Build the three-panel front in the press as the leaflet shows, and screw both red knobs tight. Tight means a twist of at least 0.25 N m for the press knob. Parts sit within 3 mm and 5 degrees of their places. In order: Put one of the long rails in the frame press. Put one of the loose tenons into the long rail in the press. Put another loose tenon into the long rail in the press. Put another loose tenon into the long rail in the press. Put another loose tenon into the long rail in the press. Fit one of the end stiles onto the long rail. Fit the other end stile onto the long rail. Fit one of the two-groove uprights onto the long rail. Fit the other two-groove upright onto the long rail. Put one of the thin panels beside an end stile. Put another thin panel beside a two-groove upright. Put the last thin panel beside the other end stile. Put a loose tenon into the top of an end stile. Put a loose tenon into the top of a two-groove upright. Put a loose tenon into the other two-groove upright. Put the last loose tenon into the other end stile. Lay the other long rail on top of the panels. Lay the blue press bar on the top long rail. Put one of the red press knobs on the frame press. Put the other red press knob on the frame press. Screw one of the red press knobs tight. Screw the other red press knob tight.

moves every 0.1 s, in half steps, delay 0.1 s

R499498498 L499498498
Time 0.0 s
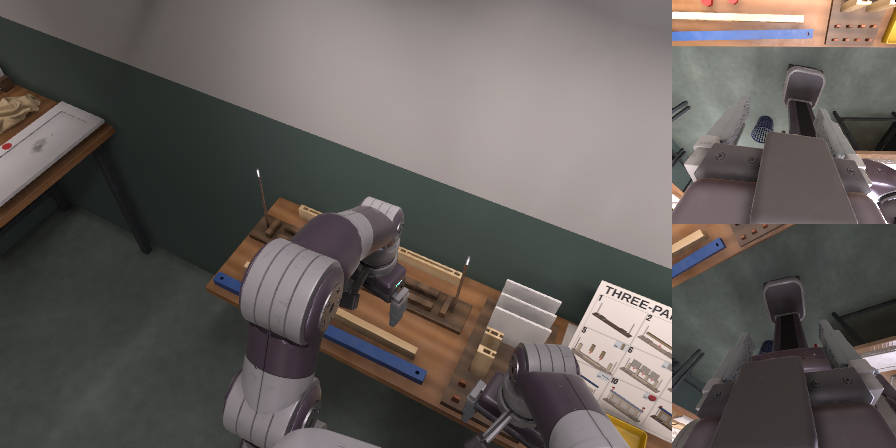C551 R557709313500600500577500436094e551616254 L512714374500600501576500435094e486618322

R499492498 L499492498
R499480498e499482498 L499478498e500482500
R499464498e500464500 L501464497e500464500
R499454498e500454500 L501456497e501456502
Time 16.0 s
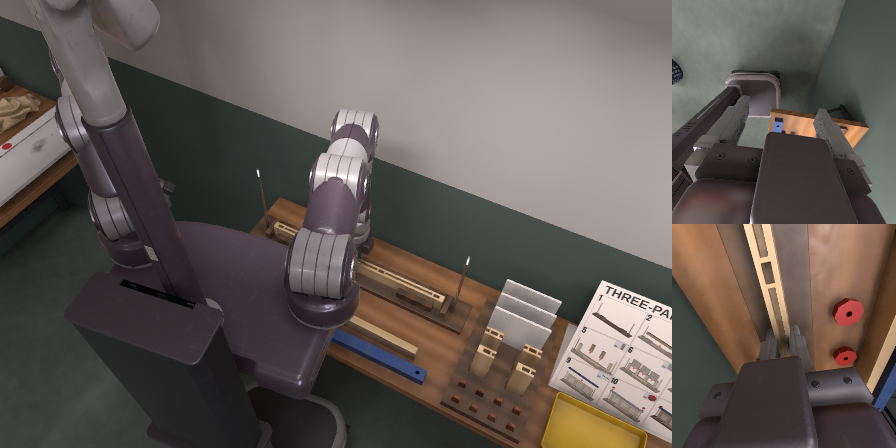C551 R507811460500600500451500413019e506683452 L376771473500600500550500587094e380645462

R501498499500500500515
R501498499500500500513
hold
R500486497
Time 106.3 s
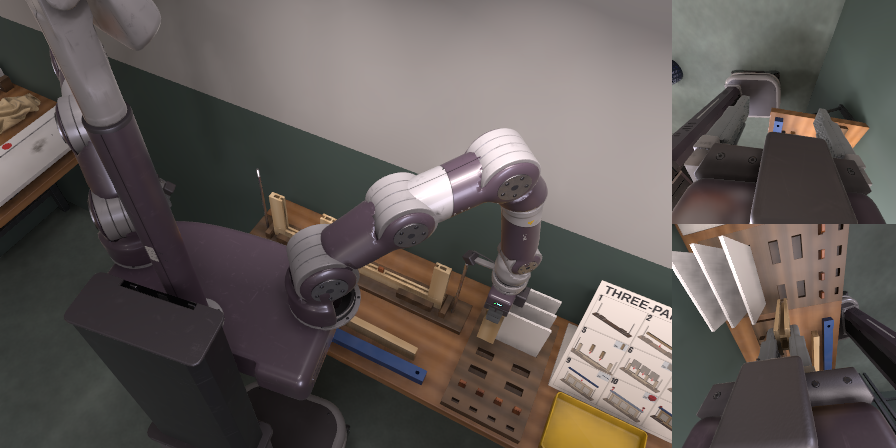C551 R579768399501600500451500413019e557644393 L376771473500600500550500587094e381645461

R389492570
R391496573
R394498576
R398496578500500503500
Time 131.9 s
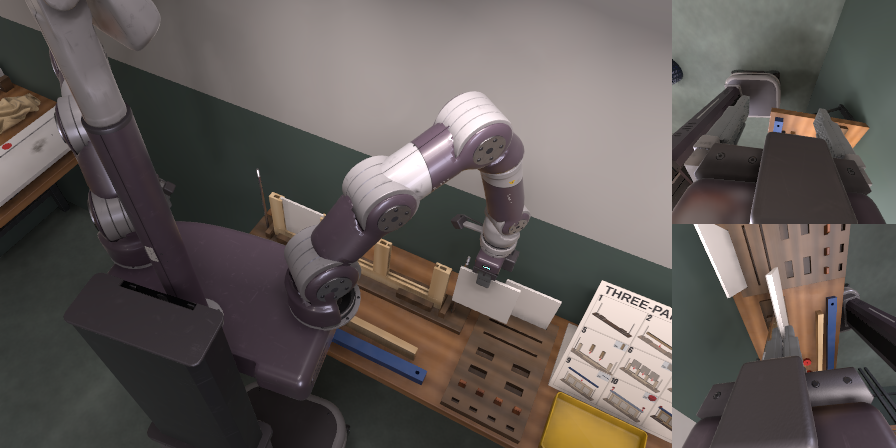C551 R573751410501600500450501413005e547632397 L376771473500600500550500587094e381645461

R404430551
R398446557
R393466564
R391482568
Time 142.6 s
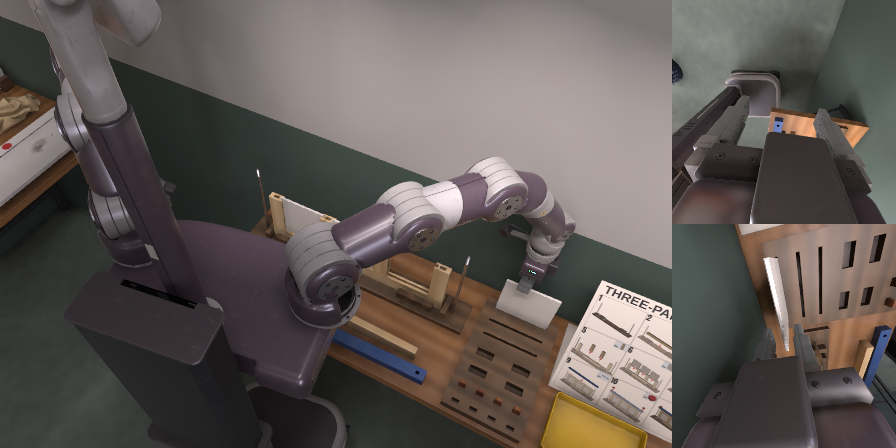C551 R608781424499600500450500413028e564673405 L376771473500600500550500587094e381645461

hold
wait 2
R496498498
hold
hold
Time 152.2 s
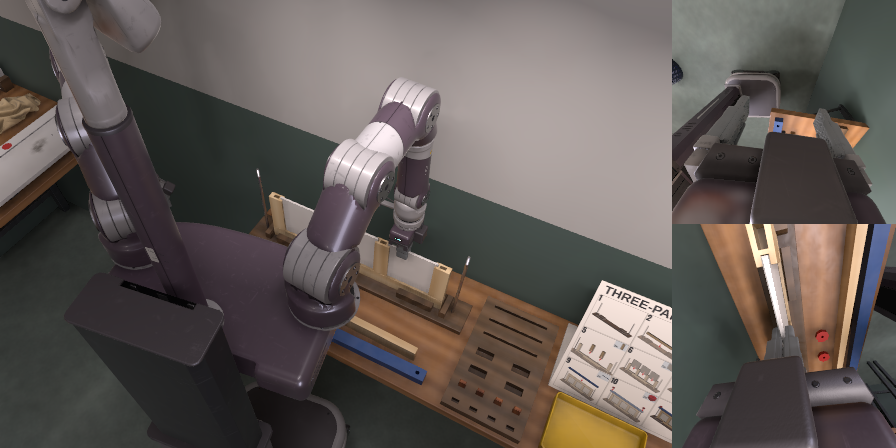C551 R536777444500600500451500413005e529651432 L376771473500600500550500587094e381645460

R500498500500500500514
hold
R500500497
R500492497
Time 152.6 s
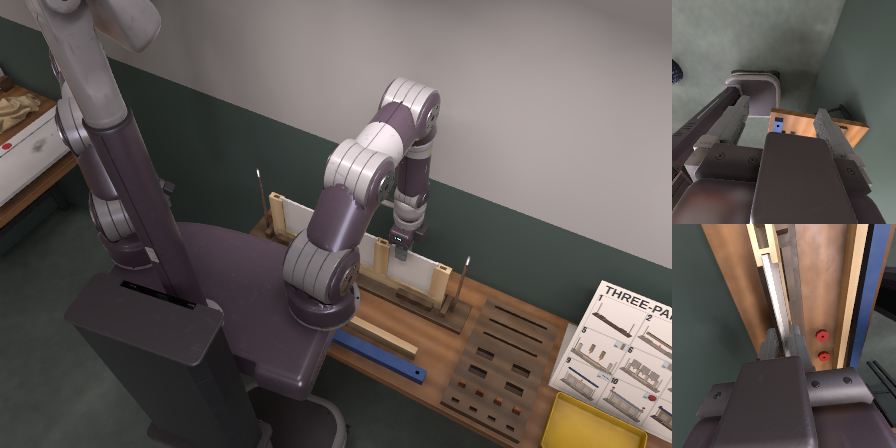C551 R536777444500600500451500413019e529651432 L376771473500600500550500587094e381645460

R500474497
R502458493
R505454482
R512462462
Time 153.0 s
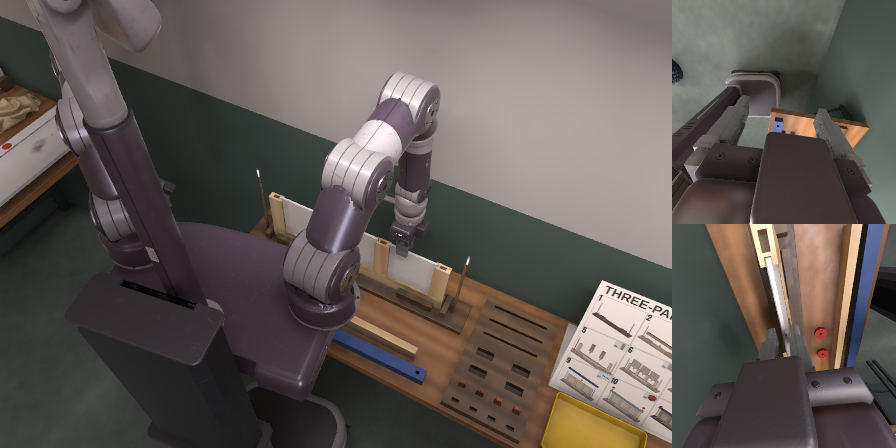C551 R537771444500600500451500413019e528647430 L376771473500600500550500587094e381645460

R523474433
R539488409500500500507
R559498398
R572508395
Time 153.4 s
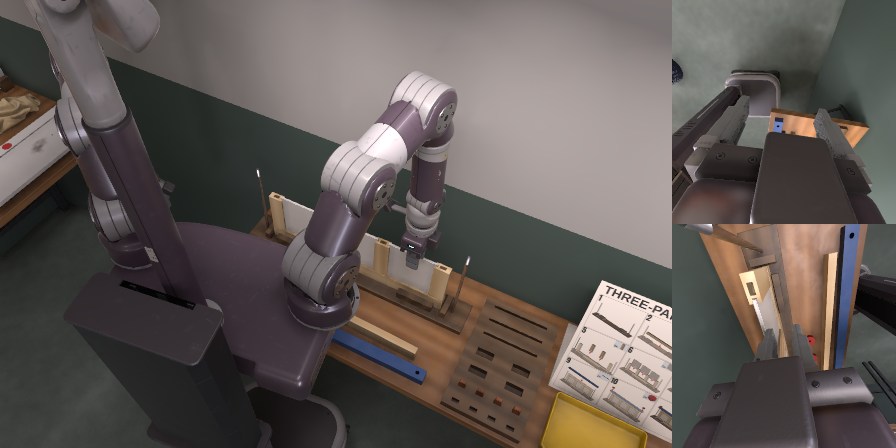C551 R543767429500600500451500413026e532640421 L376771473500600500550500587094e381645460

R578520395497500500500
R571532396
R558548394
R547560396
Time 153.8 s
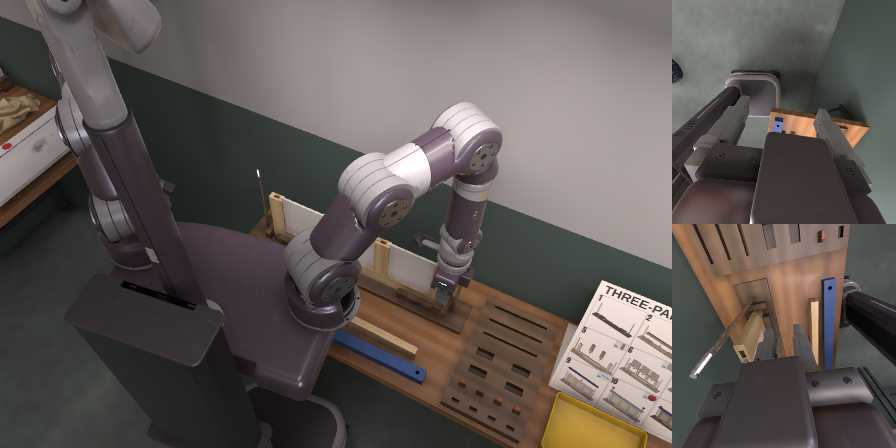C551 R558772408500600500451500413026e547644405 L376771473500600500550500587094e381645460

R535570399
R525574402
R522576408
R520572420
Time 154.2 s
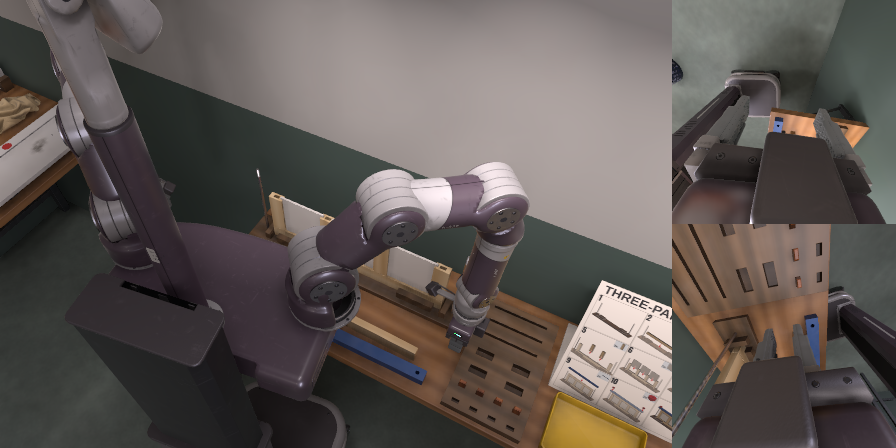C551 R563788387499600501451500413026e557658388 L376771473500600500550500587094e381645460

R522568443
R520560466
R517550480
R513536491
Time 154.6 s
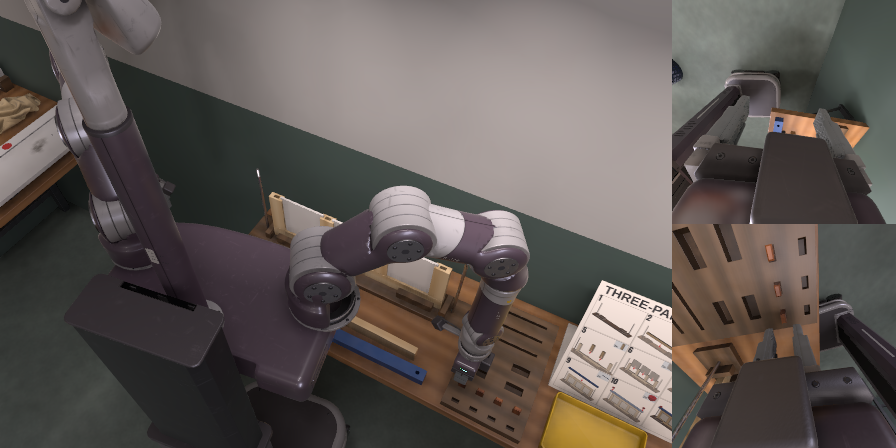C551 R567802377499600500451500413026e559673376 L376771473500600500550500587094e381645460

R507516496499500499500
hold
hold
hold
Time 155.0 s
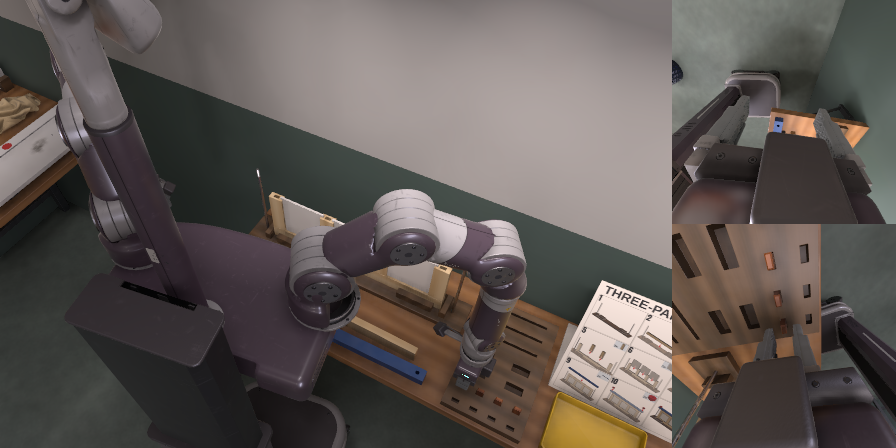C551 R568806376500600500451500413026e559678376 L376771473500600500550500587094e381645460

hold
R500500500
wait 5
R497498500
hold
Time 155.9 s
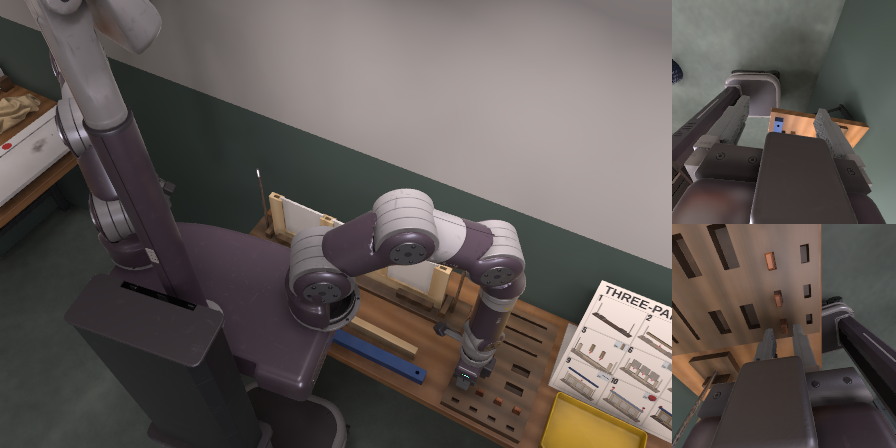C551 R568806376500600500451500413026e559679376 L376771473500600500550500587094e381645460

hold
R497512497
R497526497
R499530499
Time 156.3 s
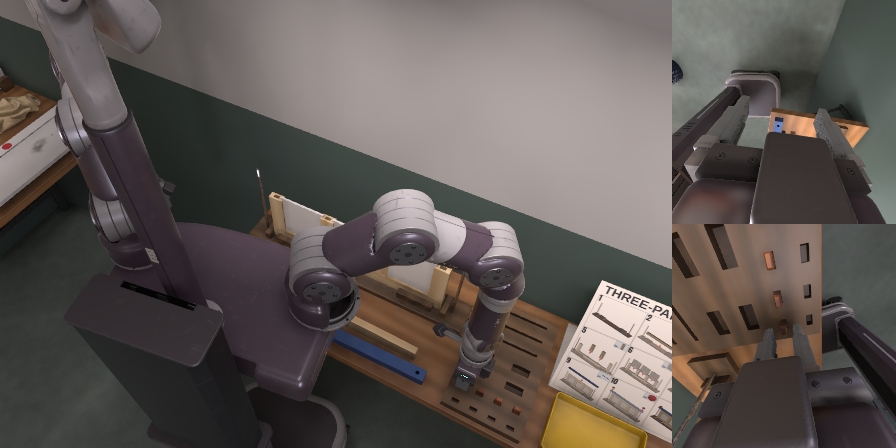C551 R568808376500600500451500413026e559679376 L376771473500600500550500587094e381645460

R500526500
R500514500
R499504499499500499474
R499498499
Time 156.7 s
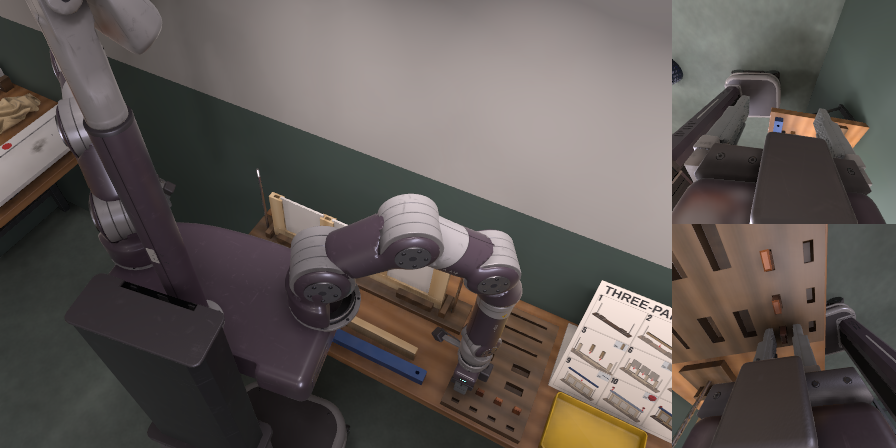C551 R568812376500600500451500413026e559685376 L376771473500600500550500587094e381645460

hold
hold
R499496499
R499478499
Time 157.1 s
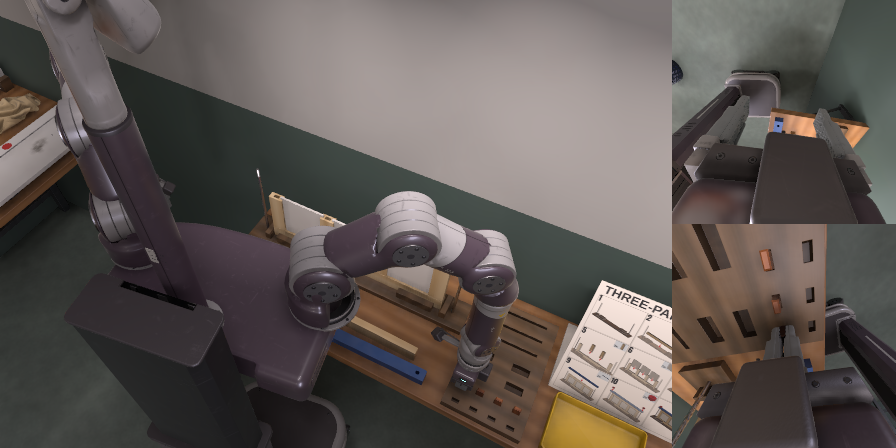C551 R568812376500600499451499413007e557685376 L376771473500600500550500587094e381645460

R497454500
R497428505
R494412514501500501500
R487402533
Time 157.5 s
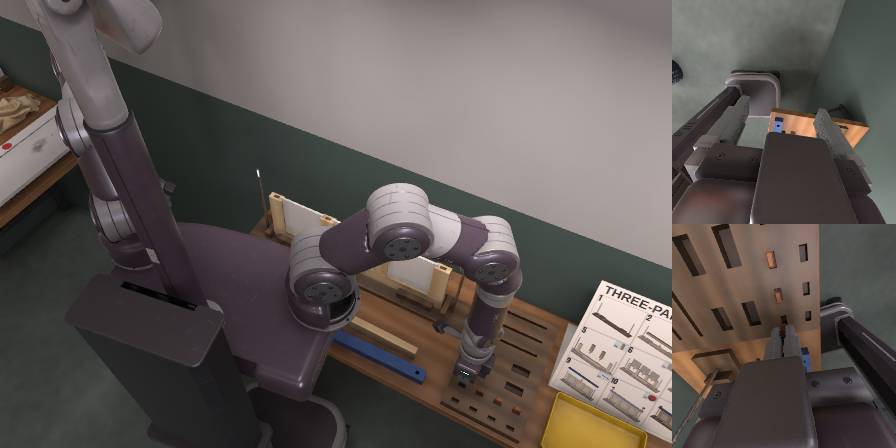C551 R568801377501600499451500413007e556676376 L376771473500600500550500587094e381645460

R479400554
R471402572
R463406584
R450416591501500501500
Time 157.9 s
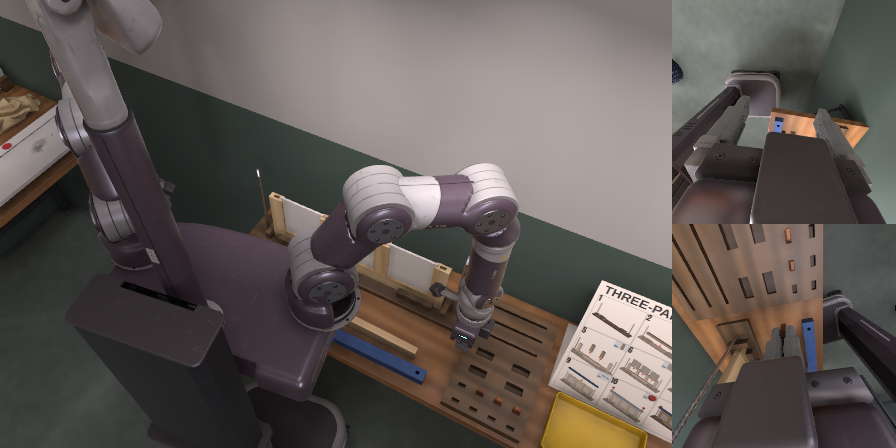C551 R564780389501600499451500413007e552656385 L376771473500600500550500587094e381645460

R438428593
R423446591
R409462590
R399478585
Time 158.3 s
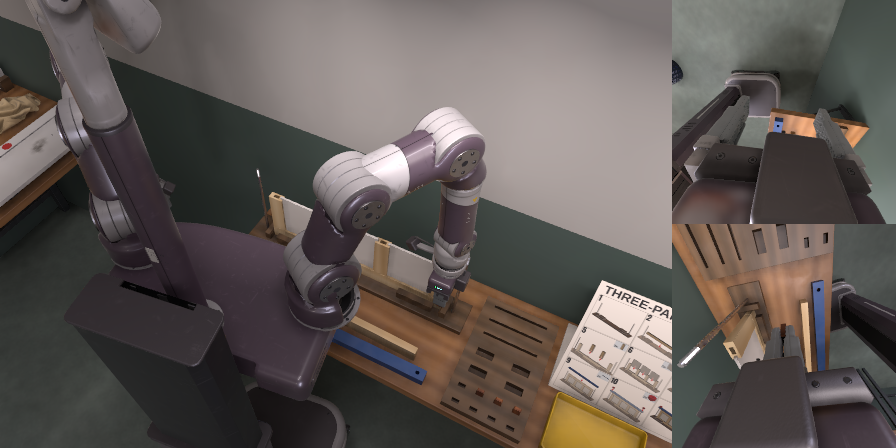C551 R551766408501600499450499413007e539641399 L376771473500600500550500587094e381645460

R392488583
R389496580503500503500
R388496579
R388496579
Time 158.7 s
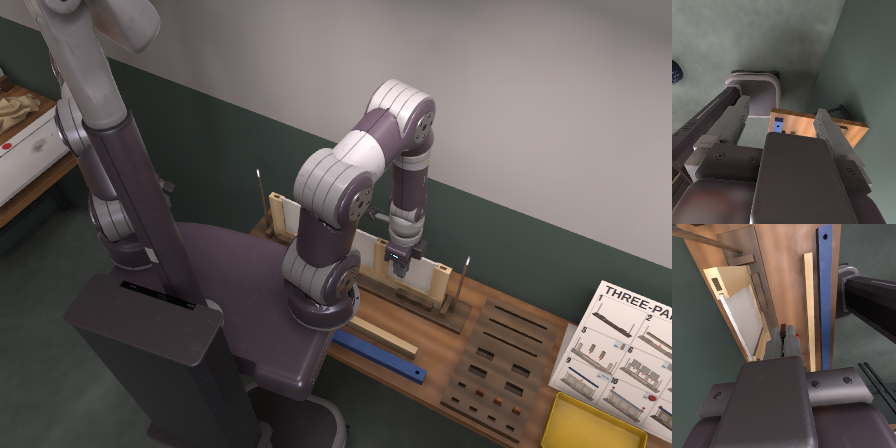C551 R530764425501600499451499413007e522638412 L376771473500600500550500587094e381645460

R387496577
R388496576
R391494576
R390494578
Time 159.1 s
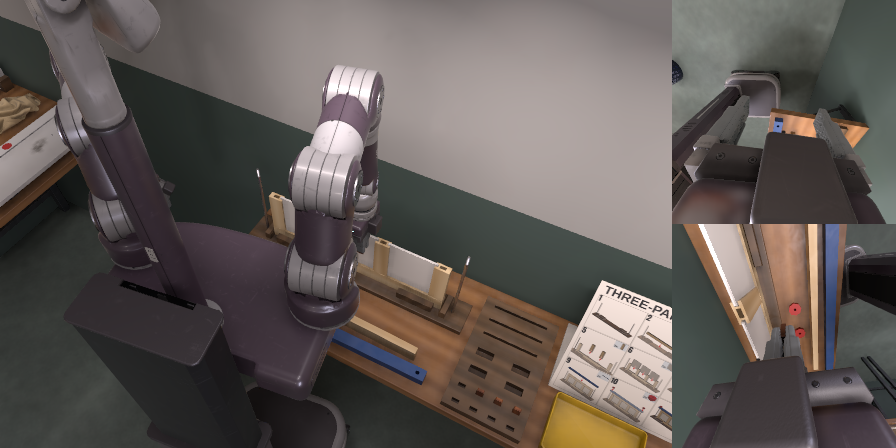C551 R507763442502600499451500413007e504637423 L376771473500600500550500587094e381645460

R390494578
R391494579
R394492576
R391492576
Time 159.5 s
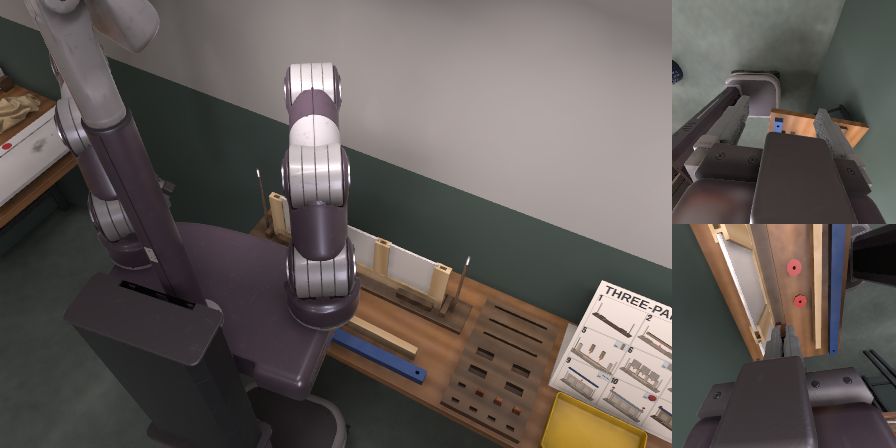C551 R485762458502600499450500413007e488640430 L376771473500600500550500587094e381645460

R392492578
R397494577
R405498574
R431508570503500503500
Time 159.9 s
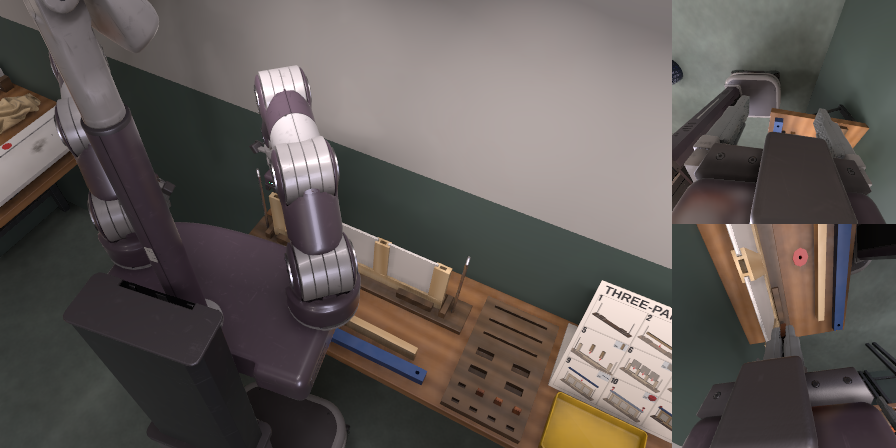C551 R463761475501600499451500413007e475645435 L376771473500600500550500587094e381645460

R460520563
R483524550
R497522538
R502512520
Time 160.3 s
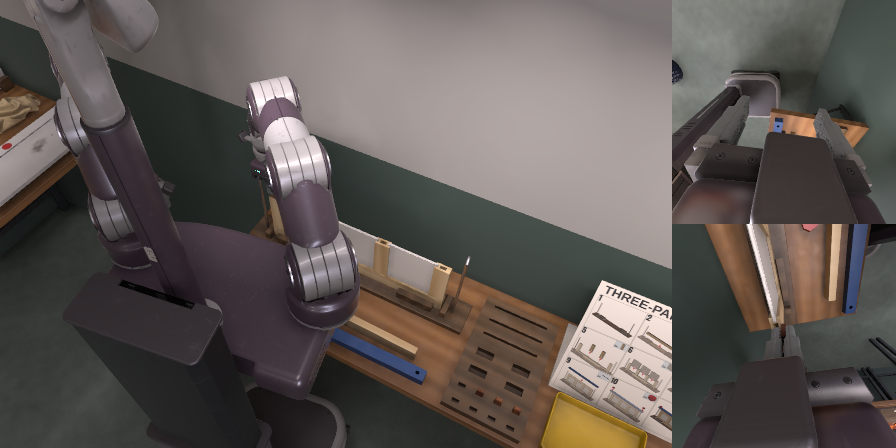C551 R455765487501600499450499413007e470656441 L376771473500600500550500587094e381645460

hold
R500500497
hold
hold
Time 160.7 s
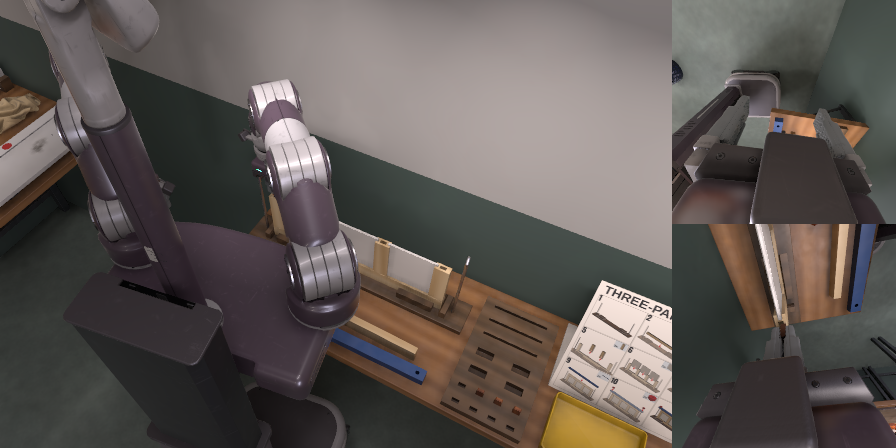C551 R455767489500600500450500413007e470658443 L376771473500600500550500587094e381645460

hold
R503498497
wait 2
R502498496
hold
R503498497
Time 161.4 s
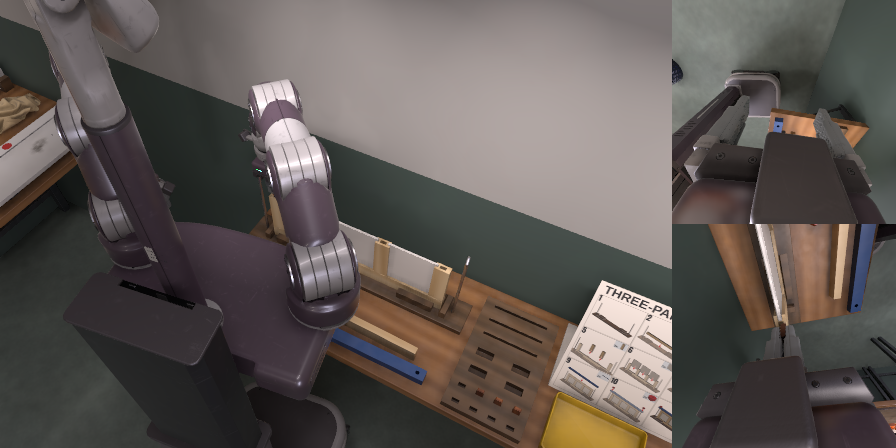C551 R456767489500600500450500413007e470658443 L376771473500600500550500587094e381645460

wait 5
R500498500
R500500503
R500504506
R500506503
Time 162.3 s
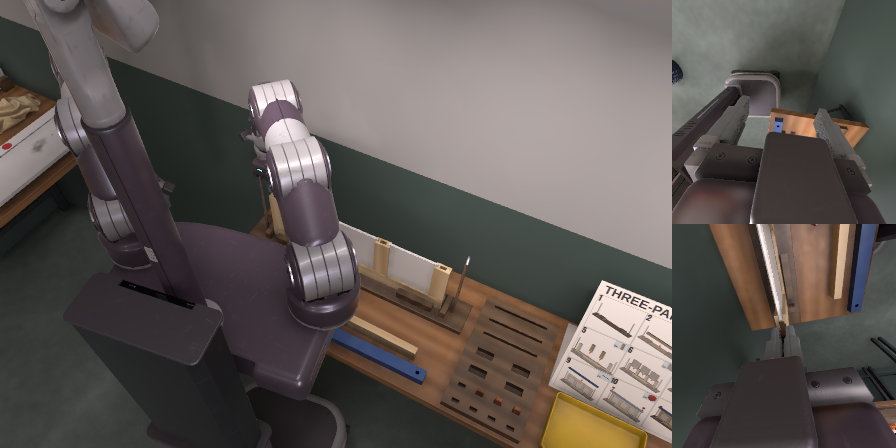C551 R456767489500600500450500413007e470659443 L376771473500600500550500587094e381645460

R500508500
R500510497
R500510497
R501510499
